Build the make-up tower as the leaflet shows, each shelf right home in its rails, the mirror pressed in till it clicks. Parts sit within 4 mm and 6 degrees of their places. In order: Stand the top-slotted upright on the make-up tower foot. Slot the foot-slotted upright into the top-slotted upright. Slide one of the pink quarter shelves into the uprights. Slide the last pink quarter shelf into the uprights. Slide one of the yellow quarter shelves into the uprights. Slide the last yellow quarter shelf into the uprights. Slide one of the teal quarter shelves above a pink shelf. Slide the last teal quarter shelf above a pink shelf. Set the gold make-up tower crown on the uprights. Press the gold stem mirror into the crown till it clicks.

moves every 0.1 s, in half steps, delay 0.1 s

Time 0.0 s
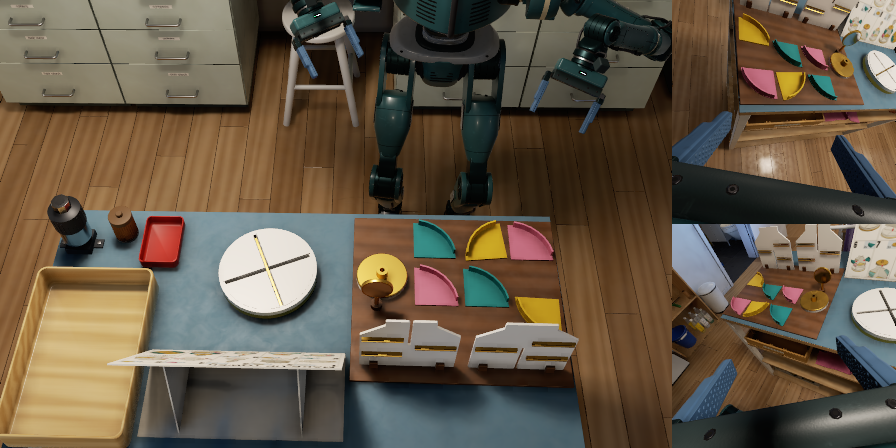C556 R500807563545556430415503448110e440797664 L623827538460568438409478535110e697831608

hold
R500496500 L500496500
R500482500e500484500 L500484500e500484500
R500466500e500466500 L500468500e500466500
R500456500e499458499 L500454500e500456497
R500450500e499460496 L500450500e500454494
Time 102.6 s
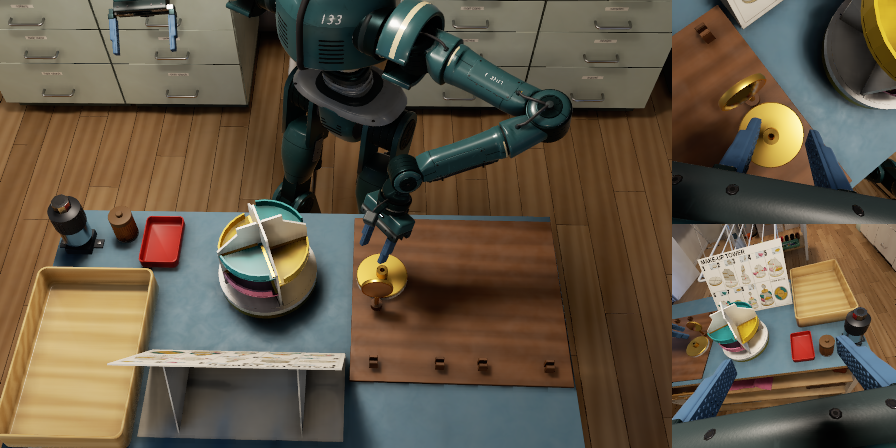C556 R398783551507556418400503494110e392773668 L522855469472593474434502575050e605781505

L542534518504494502500
L522518509
hold
hold
hold
L492526494500500500492
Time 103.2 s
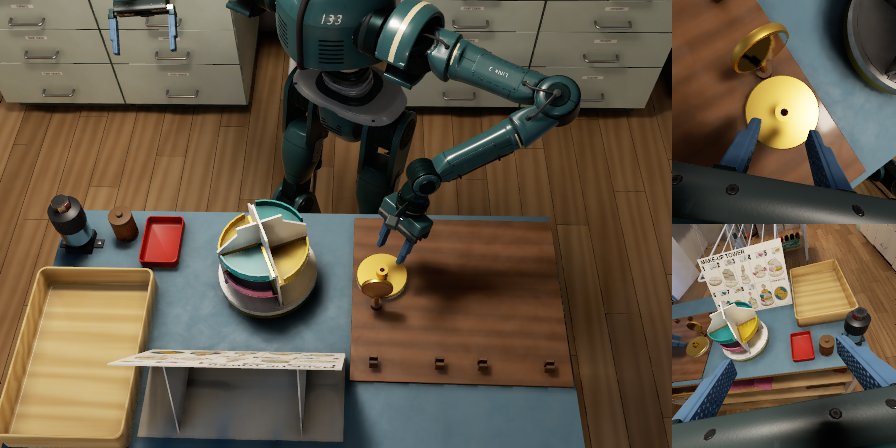C556 R398783551507556418400503494110e392773668 L528860471473593475432500573050e607779509

L485552487
L483558485
L486550488
L489540491
L492526494
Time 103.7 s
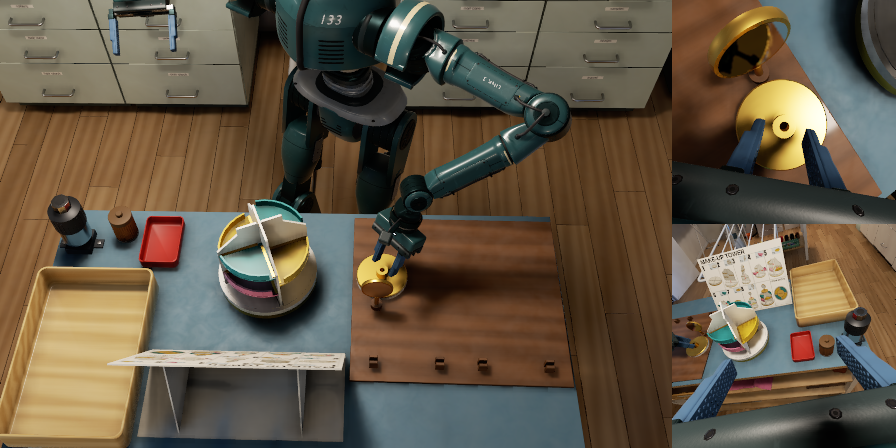C556 R398783551507556418400503494110e392773668 L524872468473593475432500573042e601785500

L497514497
hold
hold
L500498500500500500460
L499498499500500500460
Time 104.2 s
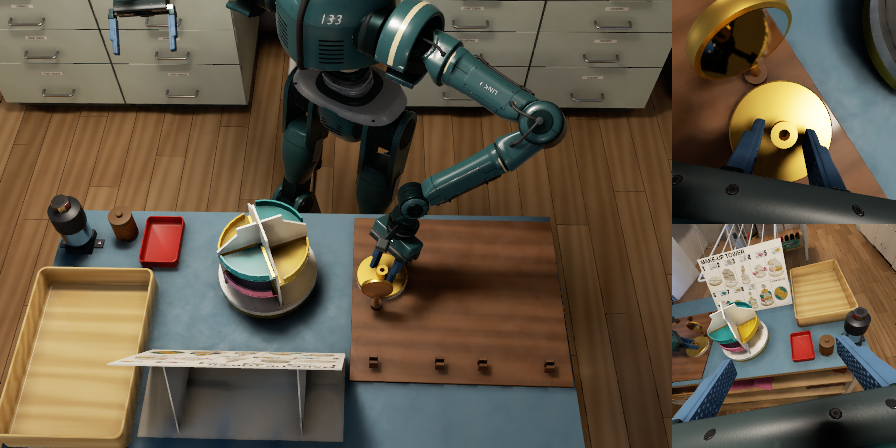C556 R398783551507556418400503494110e392773668 L523875468473593475432500573041e600785499

L499500499500500500460
L500500500
hold
hold
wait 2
L497478503
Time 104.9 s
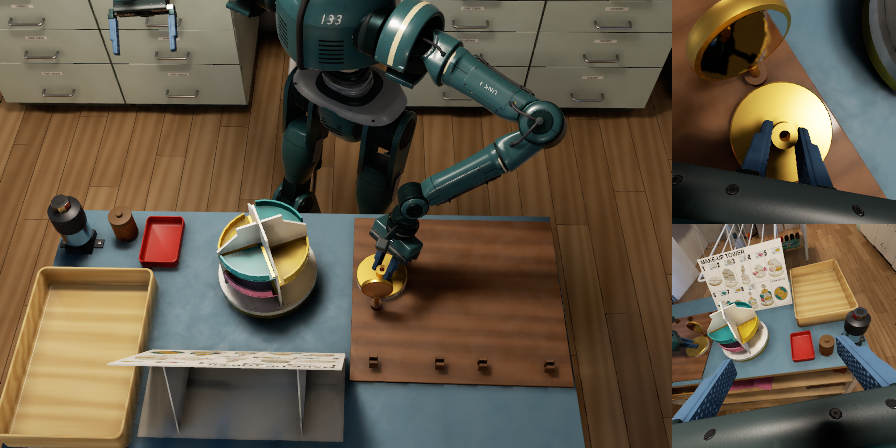C556 R398783551507556418400503494110e392773668 L523875467473593475432500573025e600785499

L490452507500498503500
L474432516504498513500
L460424525509496521500
L450422523512494527500
L446426516515494530500
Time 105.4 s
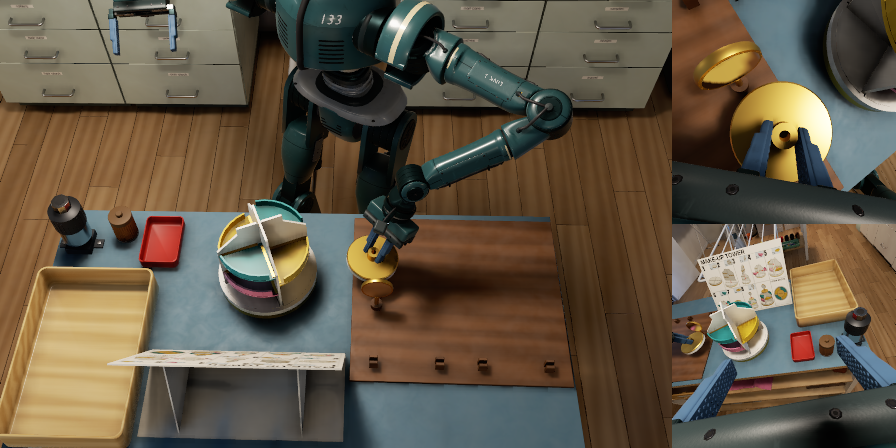C556 R398783551507556418400503494110e392773668 L515857472460589479430486570025e604781504

L443428507516494531500
L442428500516494531500
L442430495516494531500
L441432490516494531500
L441430487516494531500
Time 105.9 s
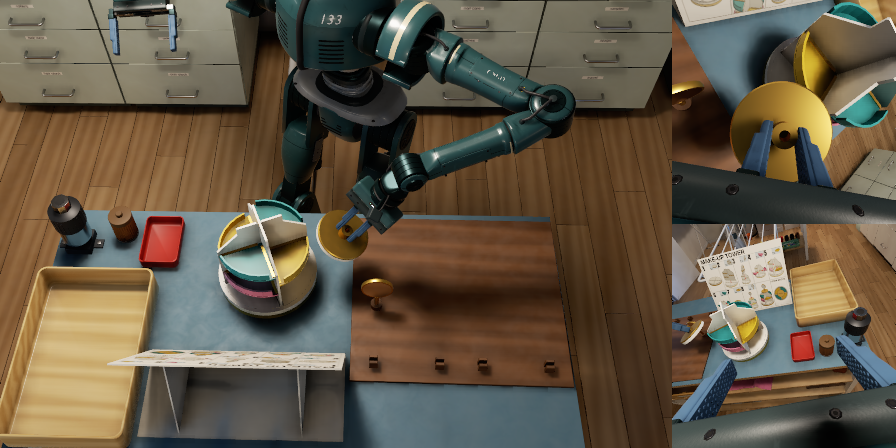C556 R398783551507556418400503494110e392773668 L499838472436576489436455562025e603781503

L441430485518494530500
L444430485518494530500
L444430485516494529500
Re501500499 L442428483516496529500e478496474
L444430485515496527500e474494470
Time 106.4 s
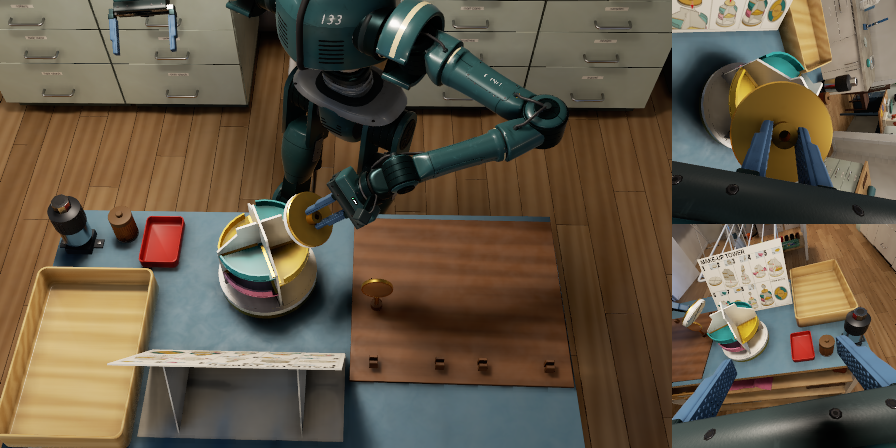C556 R398783551507556418400503494110e392773668 L483818468417556497449429549025e598781496

L455442488508496517500
L469460494504498507500
L485478495
L496492498501500501500
hold
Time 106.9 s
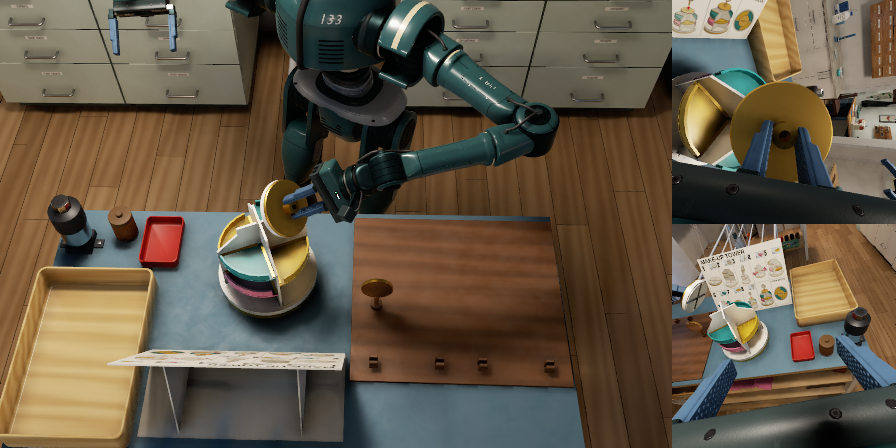C556 R398783551507556418400503494110e392774668 L475808466413550498455423545025e594781492

hold
L489508505496500490500
L474516508495498480500
L473516506494496473500
L480514505492494469500
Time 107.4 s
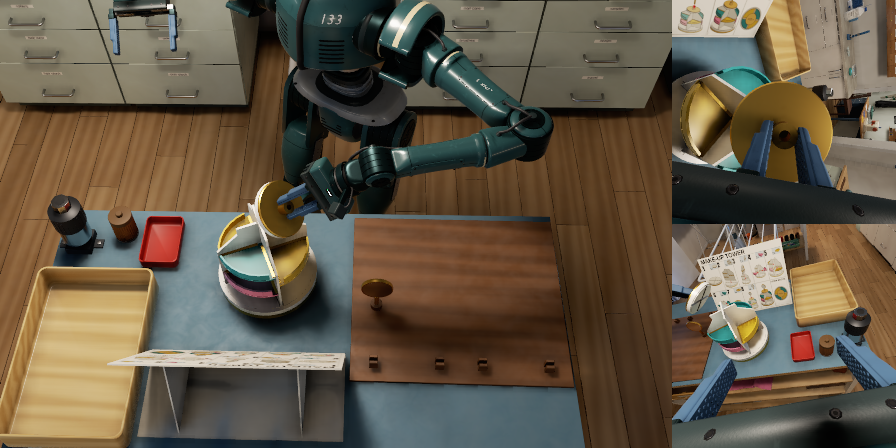C556 R398783551507556418400503494110e392774668 L471811467420560495444431546025e588780487

L483512505491492467500
L483512502492492469500
L483512502492494469500
L483512502489494469500e436474470
L482512504489492469500e433468473
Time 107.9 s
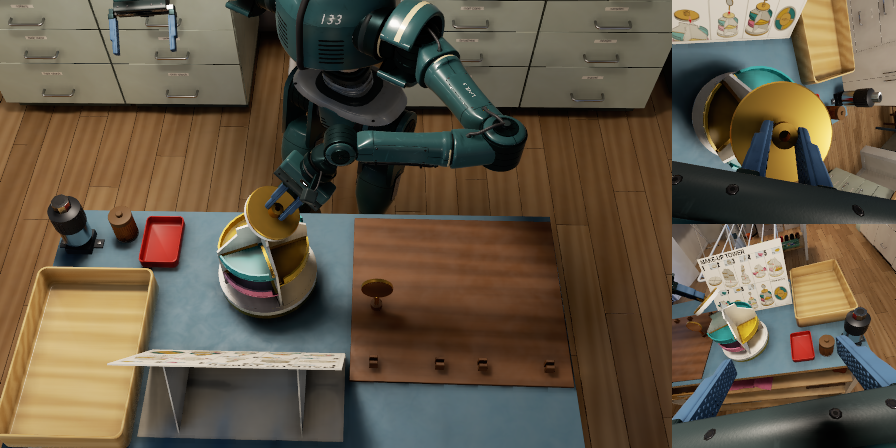C556 R398783551507556418400503494110e392773668 L466815468443581484423455546025e572775478

L484510504489492469500e428470477
L484510504489494469500
L483508502488492470500
L484510504488492470500
L483508505488492473500
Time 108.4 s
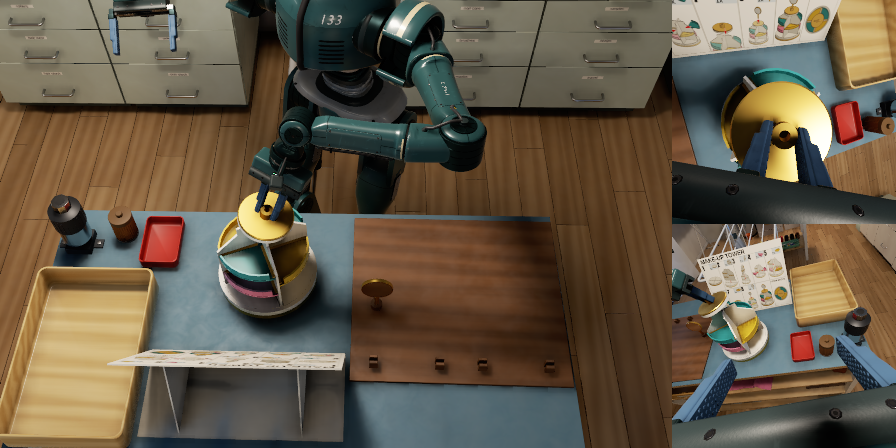C556 R398783551507556418400503494110e392774668 L462817469468591473412482543025e556769474

L480508505491494476500
L480506505492496483500
L487504504495498491500
hold
L500498500500500500500
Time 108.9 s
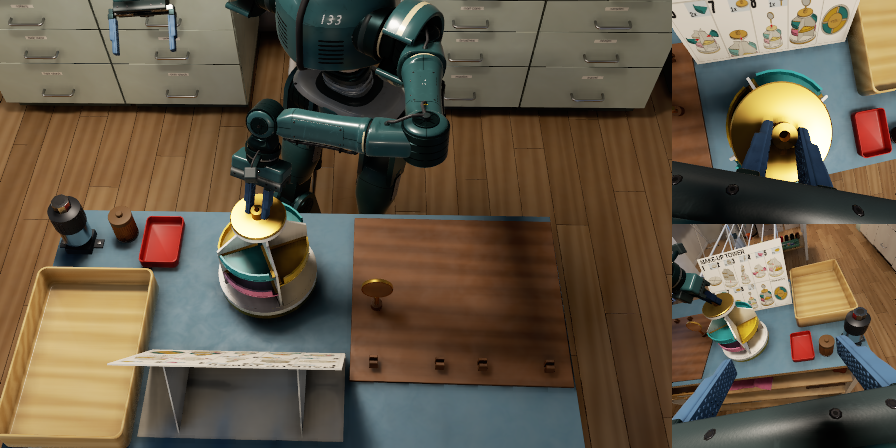C556 R398783551507556418400503494110e392774668 L458819470485593465408500540025e539765473

hold
L499500501
L497508503501500501500
L498516504
L500518503501500501500
L501516501
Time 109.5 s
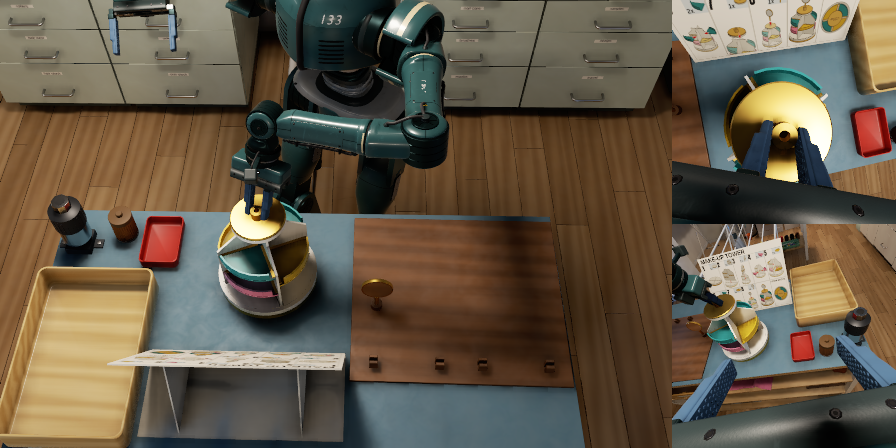C556 R398783551507556418400503494110e392774668 L457821470484593466408499540025e539766473

L501516501
L500514500
L500510500
hold
hold
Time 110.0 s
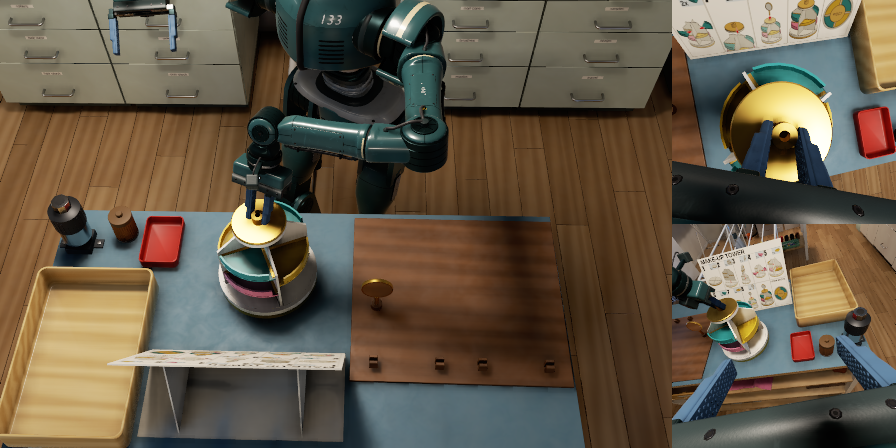C556 R398783551507556418400503494110e392774668 L458825471484593466408499540025e539768473

L500504500500500500517
hold
L500502500
hold
hold
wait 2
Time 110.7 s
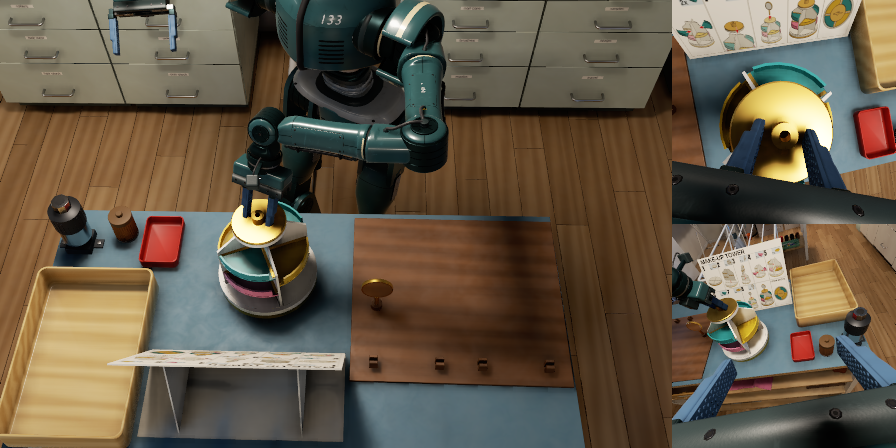C556 R398783551507556418400503494110e392774668 L458825471484593466408499540042e539768473

hold
L503476500
L511452495499498499500
L543444484496494496500
L577454476496488493540
L597478471495482491540e572486509
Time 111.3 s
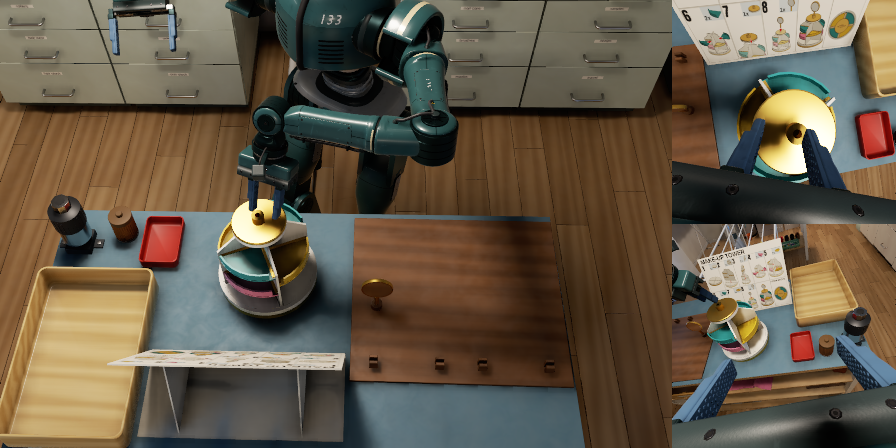C556 R398783551507556418400503494110e392774668 L467814468488592464407502536045e547763474

L604504470492480491540e578496512
L602530474493480493540
L597550477496480496500
L588562479499482501500
L584570483500482506500
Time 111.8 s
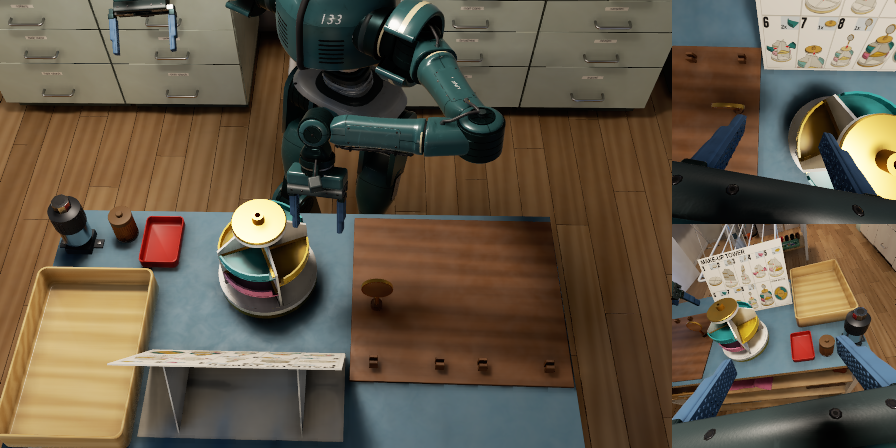C556 R398783551507556418400503494110e392774668 L494823460499591458402507518090e569769478

L578574486500482508500
L577578485500484508500
L572578486500486506500
L567574486500488506500
L555560488
